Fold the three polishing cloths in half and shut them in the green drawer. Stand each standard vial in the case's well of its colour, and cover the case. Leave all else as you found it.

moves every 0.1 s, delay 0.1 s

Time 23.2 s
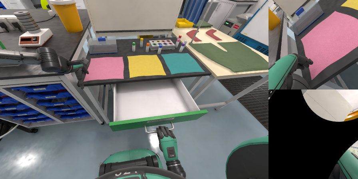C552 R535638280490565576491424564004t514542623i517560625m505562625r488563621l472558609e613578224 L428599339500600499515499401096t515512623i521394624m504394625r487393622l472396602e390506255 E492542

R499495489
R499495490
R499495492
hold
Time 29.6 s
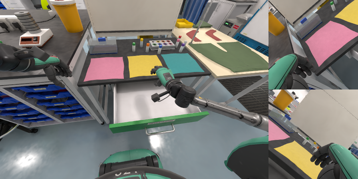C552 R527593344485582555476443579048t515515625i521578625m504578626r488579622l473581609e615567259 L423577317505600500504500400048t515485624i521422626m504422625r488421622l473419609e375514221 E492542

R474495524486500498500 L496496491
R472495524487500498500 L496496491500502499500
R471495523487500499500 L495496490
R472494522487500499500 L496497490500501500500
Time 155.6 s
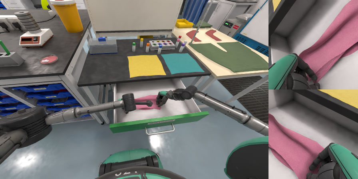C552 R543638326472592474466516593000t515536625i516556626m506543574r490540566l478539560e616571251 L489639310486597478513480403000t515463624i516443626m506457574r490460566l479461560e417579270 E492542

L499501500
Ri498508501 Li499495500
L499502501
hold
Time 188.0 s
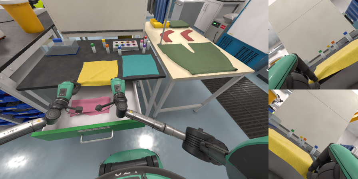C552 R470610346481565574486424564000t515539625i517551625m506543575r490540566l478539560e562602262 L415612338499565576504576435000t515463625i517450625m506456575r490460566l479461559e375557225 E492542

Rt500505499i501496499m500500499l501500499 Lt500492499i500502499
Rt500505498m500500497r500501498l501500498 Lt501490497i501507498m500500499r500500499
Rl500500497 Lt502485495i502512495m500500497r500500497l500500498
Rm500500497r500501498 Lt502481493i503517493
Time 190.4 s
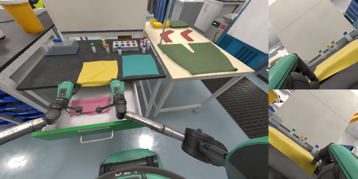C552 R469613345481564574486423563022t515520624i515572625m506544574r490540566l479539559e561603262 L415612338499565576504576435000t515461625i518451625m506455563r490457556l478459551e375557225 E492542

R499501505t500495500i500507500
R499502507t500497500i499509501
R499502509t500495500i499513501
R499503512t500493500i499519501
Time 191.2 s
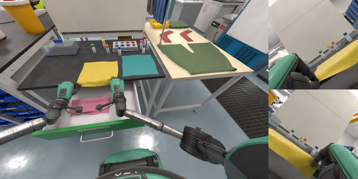C552 R468612350481563575486422561027t515511624i517561620m506543574r490540566l479539559e559602265 L415611339498565576504576436000t515461625i518451625m506455563r490457556l478459551e374557227 E492542

R497507524i500544502
Ri499548502
Ri499550503
Ri499553503
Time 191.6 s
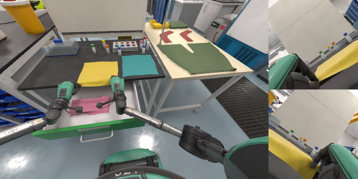C552 R468612352480563575486422561025t515510624i518558616m506543574r490540566l479539559e559602266 L415611339498564576504576436000t515461625i518451625m506455563r490457556l478459551e374557227 E492542

Ri499555503
hold
Rt500504500i498550506
R498505507t500499500i498558503
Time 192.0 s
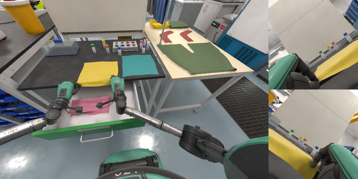C552 R468612352480563575486422561025t515512624i518559615m506543574r490540566l479539559e559602266 L415611339498565576504576436000t515461625i518451625m506455563r490457556l478459551e374557227 E492542

R500501495t500496500e504500499
R500499494t500495500
Ri499551497
R499494507i500547495
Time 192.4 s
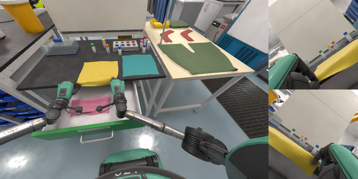C552 R469613346481565574486424563036t515508624i516573623m506543574r490540566l479539559e562602263 L415611338499565576504576435000t515461625i518451625m506455563r490457556l478459551e375557225 E492542

hold
hold
hold
hold
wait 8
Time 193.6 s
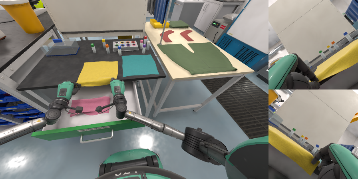C552 R469613346481565574485424563037t515507624i516573624m506543574r490540566l479539559e561602263 L415611338499565576504576435000t515461625i518451625m506455563r490457556l478459551e375557226 E492542

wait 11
R500494504
R501494498
R501499492i500510497
R502500487i499478506
R501498490i499473506
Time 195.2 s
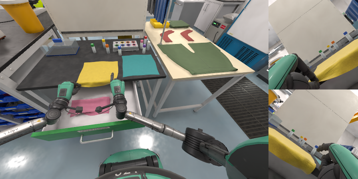C552 R469612344481564574486423563055t515507624i516611620m506543574r490540566l479539559e563603260 L415612338499565576504576435000t515461625i518451625m506455563r490457556l478459551e375557225 E492542

Ri499481503
hold
hold
hold
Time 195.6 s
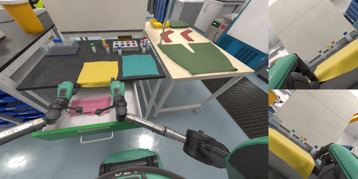C552 R469612342481564574486423563044t515507624i515587625m506543574r490540566l479539559e563603260 L415612338499565576504576435000t515461625i518451625m506455563r490457556l478459551e375557225 E492542

hold
hold
hold
hold
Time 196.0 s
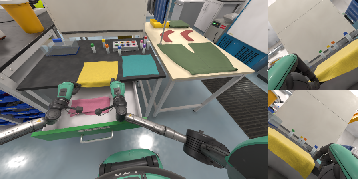C552 R469612342481564574486423563044t515507624i515587625m506543574r490540566l479539559e563603260 L415612338499565576504576435000t515461625i518451625m506455563r490457556l478459551e375557225 E492542

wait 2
R500497500498500500500
R500495501496500499500
R500493501494500499500
R500493502492500499500
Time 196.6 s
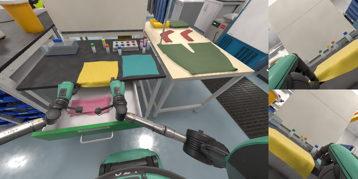C552 R469610342482568571485427566044t515507624i515587625m506543574r490540566l479539559e562603261 L415612338499565576504576435000t515461625i518451625m506455563r490457556l478459551e375557225 E492542

R500492502492500499500
R499493503491500499500
R499495504489500499500
R499497505487500499500
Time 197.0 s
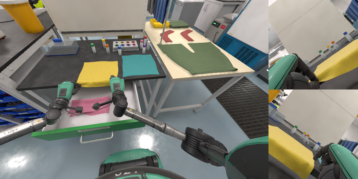C552 R469608343483577561484437576044t515507624i515587625m506543574r490540566l479539559e560602263 L415612338499565576504576435000t515461625i518451625m506455563r490457556l478459551e375557225 E492542

R500499506487500498500
R500501506489500498500
R500502506491500499500
R499503504493500499500
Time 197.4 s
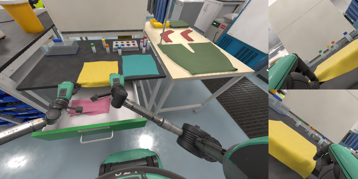C552 R469609345485587548483450585044t515507624i515587625m506543574r490540566l479539559e557601266 L415612338499565576504576435000t515461625i518451625m506455563r490457556l478459551e375557225 E492542

R499501502496500500500
hold
hold
hold
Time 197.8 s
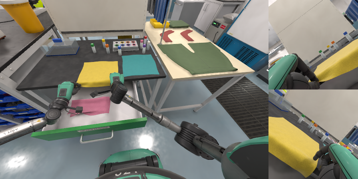C552 R469610345485588545483453587044t515507624i515587625m506543574r490540566l479539559e556600267 L415612338499565576504576435000t515461625i518451625m506455563r490457556l478459551e375557225 E492542

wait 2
R500501500
R500502500
R500503500
R500502500
R500502500
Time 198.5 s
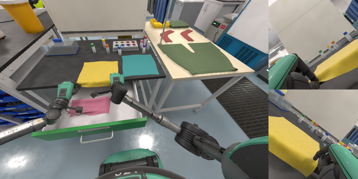C552 R469611346485588545483453587044t515507624i515587625m506543574r490540566l479539559e556601266 L415612338499565576504576435000t515461625i518451625m506455563r490457556l478459551e375557225 E492542

R500502499
R500502499
R500502500
R500502500
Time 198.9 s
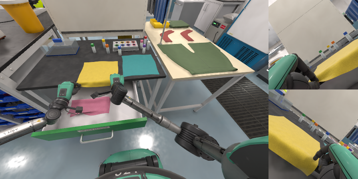C552 R469611345485588545483453587044t515507624i515587625m506543574r490540566l479539559e556601266 L415612338499565576504576435000t515461625i518451625m506455563r490457556l478459551e375557225 E492542

R500502500i500499501
R500503500
hold
Ri501498500
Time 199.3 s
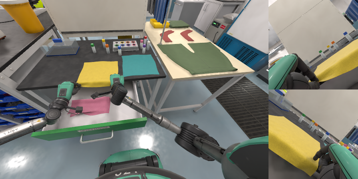C552 R469612346485588545483452586044t515507624i514587625m506543574r490540566l479539559e556601266 L415612338499565576504576435000t515461625i518451625m506455563r490457556l478459551e375557225 E492542

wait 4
Ri501497501
R500502501
R500502503
R500503504
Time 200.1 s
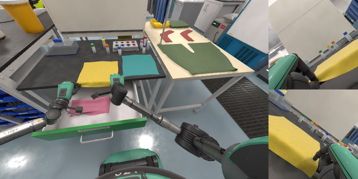C552 R469612346485588546483452586042t515507624i515585626m506543574r490540566l479539559e556601266 L415612338499565576504576435000t515461625i518451625m506455563r490457556l478459551e375557225 E492542

R500503505
R500503506
R500503507
R500503508i500502500
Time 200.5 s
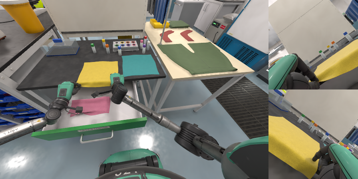C552 R469611348485588546483452586041t515507624i516583626m506543574r490540566l479539559e556600267 L415612338499565576504576435000t515461625i518451625m506455563r490457556l478459551e375557225 E492542

R501503508
R501503508i499504500
R501503507
R501503507i499503499
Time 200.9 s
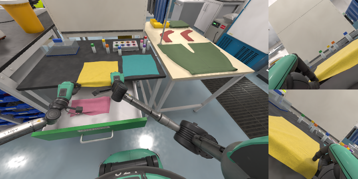C552 R469611350485588545483452586042t515507624i515585626m506543574r490540566l479539559e555600268 L415612338499565576504576435000t515461625i518451625m506455563r490457556l478459551e375557225 E492542

R501502507i500503499
R501502507
R500502506i500502500
R500501504
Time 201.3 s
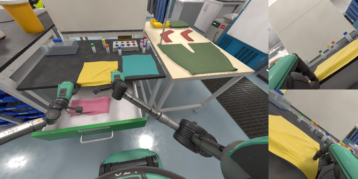C552 R469612352485588545483453586043t515507624i515587625m506543574r490540566l479539559e555599269 L415612338499565576504576435000t515461625i518451625m506455563r490457556l478459551e375557225 E492542

hold
R500501502i499501501
R500502501i499500501
hold
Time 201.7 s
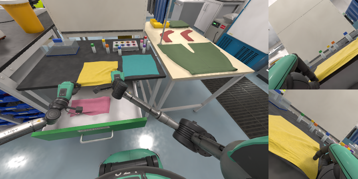C552 R469612353485588545483453586044t515507624i515587625m506543574r490540566l479539559e554599269 L415612338499565576504576435000t515461625i518451625m506455563r490457556l478459551e375557225 E492542

hold
Ri500499500
hold
R500500500501500500500t500502500i500497500
R500499499502500500500t500504500
R499498498504500500500t500501500i500499500
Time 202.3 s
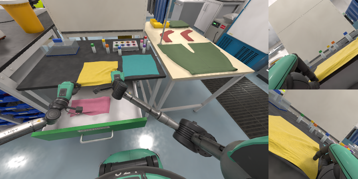C552 R469612352485587547483451586042t515508624i515587626m506543574r490540566l479539559e555599269 L415612338499565576504576435000t515461625i518451625m506455563r490457556l478459551e375557225 E492542

R499496497506500500500t500503500i500496500
R498496497508500501500t500504500i500496500m500500499r500500499
R498498497510500502500t500502500i500498500m499500500r499500500
R498500498511500502500t500504500i500495500m500500501r499500500
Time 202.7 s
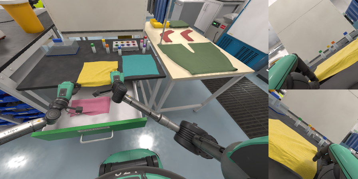C552 R468610352483580557484440579036t515512624i515583626m506543574r490540566l479539559e556601266 L415612338499565576504576435000t515461625i518451625m506455563r490457556l478459551e375557225 E492542

R499501498511500501500t500501500i500498500m500500501r500500501
R500501499511501501500t501506500i501493500m500500498r500500499l500500499
R500502499511500501500t500503500i500496500m500500499r501500500l501500500
R499501499510500502500
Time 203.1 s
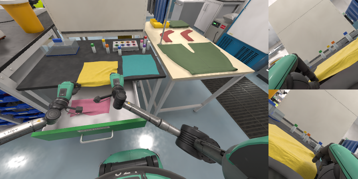C552 R468610352483571568485430570029t515516624i515577626m506543573r490540565l479539559e557602263 L415612338499565576504576435000t515461625i518451625m506455563r490457556l478459551e375557225 E492542

R499502500508500501500t500508499i500491499m500500499r500501499l500500499
R499501500505500501500t500501500i500497500m500500501r499500500l500500501
Ri500501500r500500501
R500500500501500500500r500500501l500500501
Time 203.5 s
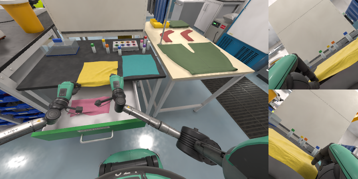C552 R467610352482565574486424564025t515519624i515573625m506543574r490540566l479539560e557602262 L415612338499565576504576435000t515461625i518451625m506455563r490457556l478459551e375557225 E492542

hold
hold
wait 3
R501499500
hold
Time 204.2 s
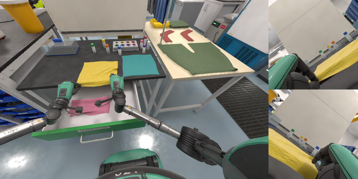C552 R467610352482565574486424563027t515517624i515576625m506543574r490540566l478539560e557602263 L415612338499565576504576435000t515461625i518451625m506455563r490457556l478459551e375557225 E492542

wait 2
Rt500501500i500499500
R501500499t500506499i500495499m500500499r500500499l501500499
R501501498500500501500t500503500i500497500m500501500r500499500l501500500
R501501498t500503500i500497500m500501500r500499500
R501500498t501506499i501494499m500500498r500500498l500500498
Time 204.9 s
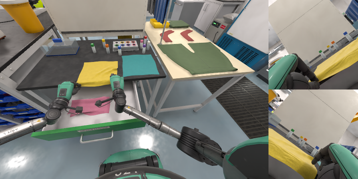C552 R468611352481565574486424563022t515521624i515573625m506544574r490540566l479539559e558603262 L415612338499565576504576435000t515461625i518451625m506455563r490457556l478459551e375557225 E492542

R500500498t500499500i500499500m500500501r500501500l499500500
R500500498t500503500i500496500m500499500r500501500l500500499
R500500498t499500501i499500501m500500501l500500501
R500500498t500503500i500496500r500500501
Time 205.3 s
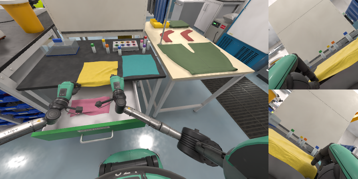C552 R468611351481565574486424563018t515524624i515569625m506543574r490540565l479539559e558603262 L415612338499565576504576435000t515461625i518451625m506455563r490457556l478459551e375557225 E492542

R500500498t500503500i500496500
R500500498i500496499
Rt501508499i501492498m500500498r500500498l501500498
Rt501513497i502487496m500500497r500500497
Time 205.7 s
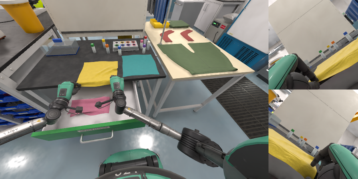C552 R468611350481565574486424563012t515527624i516566625m506543573r490540566l479539559e558603261 L415612338499565576504576435000t515461625i518451625m506455563r490457556l478459551e375557225 E492542

Rt501512497m500500497l501501497
Rt500509498i501489497m500500497r500500497l501500497
Ri501490498m500500497r500500497
Rm500500497r500500497l500500498
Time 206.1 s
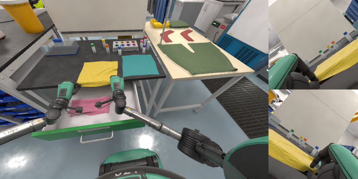C552 R468610350481564574487424563000t516540621i516561624m506543569r490540562l479539556e558603261 L415612338499565576504576435000t515461625i518451625m506455563r490457556l478459551e375557225 E492542

R501502499500500500500t500498501i501494499m500500497r500500497l500500498
Rm500500497l500500498
Rt500496501i500496499m500500497r500501497l500501498
Rt500496502i500497500m500501499r499501499l500501499
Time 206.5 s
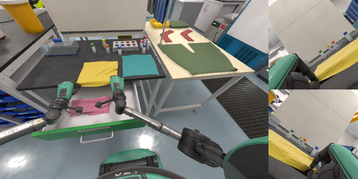C552 R468610350481564574487423563000t516538622i516561625m506544566r491540559l479539553e558603261 L415612338499565576504576435000t515461625i518451625m506455563r490457556l478459551e375557225 E492542

Rt499496502i499498500m500501501r499502500l500501500
Rt500496501i500498500m500500503r500501502l500500502
Rt500499501m500500504r500500503l500500503
Rt500499500r500499503
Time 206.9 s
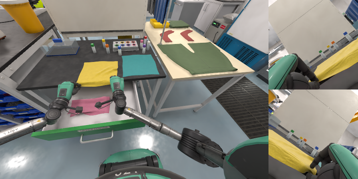C552 R468610350481564574487423563004t515534624i516562625m506544567r490542560l478540554e558603261 L415612338499565576504576435000t515461625i518451625m506455563r490457556l478459551e375557225 E492542

Rm500500502r500500502
R500502500i500498500m500500502r500500502l500500502
Rt500499500i499500500m500500505r500499504l501499504
R501501498t500504499i500495499l501499503e503499502
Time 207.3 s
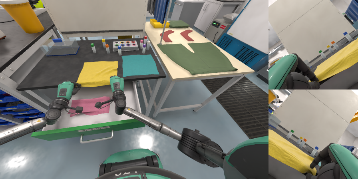C552 R468610350481564574487423563005t515533624i515562626m507544571r490541563l478540557e558603261 L415612338499565576504576435000t515461625i518451625m506455563r490457556l478459551e375557225 E492542

R501500497t500509498i501490497m499500500r500500499l501500500
R501499497t501514496i503485495m500500497r500500497l500500497
R501499496l501500497
R501499496500499499500i502489496m500500497r500500497l501500498
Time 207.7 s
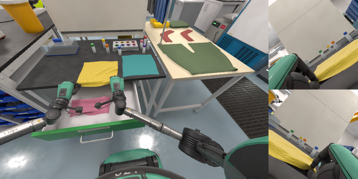C552 R468610348481564574487423563000t516542622i517557624m506544570r490540562l479539556e559603261 L415612338499565576504576435000t515461625i518451625m506455563r490457556l478459551e375557225 E492542

R500499497m500500497r500500497l501501498
Rm500500497l500500498
Rm500500497r500500497l500500498
Rm500500497l500500498
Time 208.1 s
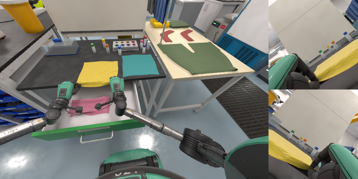C552 R468610348481564574486423563000t516542622i516557624m506544567r490540559l479540554e560603261 L415612338499565576504576435000t515461625i518451625m506455563r490457556l478459551e375557225 E492542

Rm500500497r500501498l500501498
Rm500500497r500501498
Rm500501498l500501499
Rr499501499l500501499
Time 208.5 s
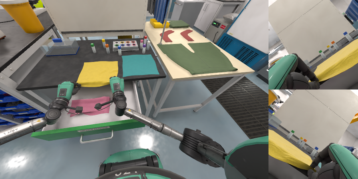C552 R468610348481564574486423563000t516542622i516557624m507545563r490542556l478542551e560603261 L415612338499565576504576435000t515461625i518451625m506455563r490457556l478459551e375557225 E492542

Rm500501499
Rr499501499
Rr500502499
hold
R500497499499500500500 L500497500499500500500
R500494498498500500500 L500494499498500500500
R501490498496501500500 L500489499497500500500
R501488498495501500500 L501485499495500500500
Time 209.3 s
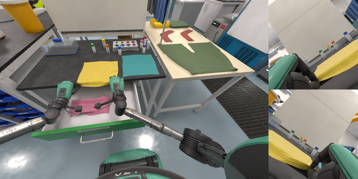C552 R468608347481566573486425564000t516542622i516557624m507545563r490543556l478542551e559603261 L415610338499566575504575434000t515461625i518451625m506455563r490457556l478459551e374555224 E492542

R501484498494500499500 L500482499494500500500
R501482497494500499500 L500480499494500499500
R501481497493500499500 L500479500494500499500
R501481498493500499500 L501479499493500499500
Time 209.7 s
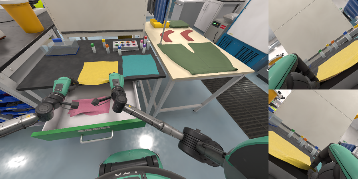C552 R469601346482573566485432571000t516542622i516557624m507545563r490543556l478542551e558602262 L415602337499573568505568427000t515461625i518451625m506455563r490457556l478459551e373550222 E492542

R500480499493500499500 L500479499493500499500
R500480498493500499500e494495511 L500480500494500499500
R500479498493500499500e496492516 L500480500494500499500
R501479499493500499500e499489520 L500480500493500499500
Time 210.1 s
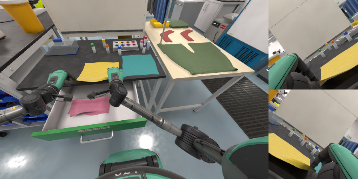C552 R469593345483579558484439578000t516542622i516557624m507545563r490543556l478542551e556600267 L415594337500579561506561421000t515461625i518451625m506455563r490457556l478459551e372545220 E492542

R500480499494500499500e497489518 L500480499494501500500
R500483500495500499500e498489517 L501482499495501500500
R500486500496500500500e499490516 L501486500495500499500
R501490500496500500500e501491514 L500490500
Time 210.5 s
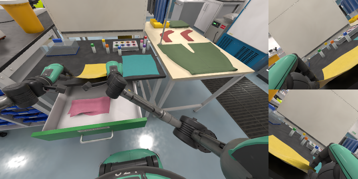C552 R469587344484583553484445582000t516542622i516557624m507545563r490543556l478542551e555596274 L416588337501583555505555417000t514461625i518451625m506455563r490457556l478459551e372542219 E492542

R501494500e500494508 L500495500498500500500
R500497500e500497503 L500497500
L500499500
hold
